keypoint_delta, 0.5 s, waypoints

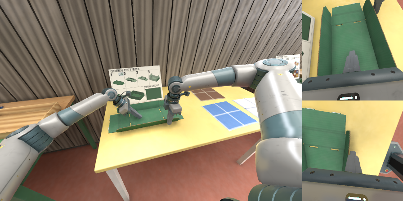R 114 474 436, -1 100 1, 24 1 -97, 0. L -80 500 513, 59 80 14, 23 1 -97, 0. Base. Head -17 35. Camera 519, 0 58 82, 100 0 0

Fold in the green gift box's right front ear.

R550512524501499500501499500 L501511501499502498499502498 B500500500
